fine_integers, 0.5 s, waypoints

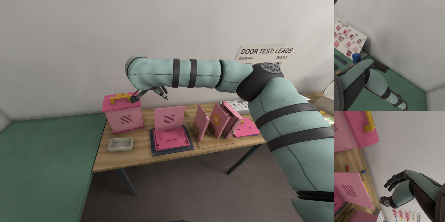R 572 -85 261, 7 -56 -83, 100 5 5, 23, tips 12 22 104, 20 57 106, 5 58 105. L 363 442 410, 73 47 -50, 66 -67 33, 81, tips 13 10 103, 18 -89 104, 3 -89 105. Base. Head -10 32. Camera 171 -14 529, 73 -15 -66, -17 -98 3
57176,-8522,26062,18283,18885,-5101,2331,1222,2165,10448,2023,5739,10581,535,5772,10537,36299,44152,41002,-23457,-12342,-15171,8060,1269,1026,10333,1784,-8897,10428,340,-8945,10526,0,0,0,-1743,5570

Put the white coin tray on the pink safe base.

53819,1339,18716,21854,21527,-101,2293,1228,2156,10450,2021,5746,10580,533,5779,10534,36306,44129,41006,-23456,-12339,-15176,8060,1268,1025,10334,1784,-8896,10429,340,-8945,10527,-5,19,1,-1738,5574
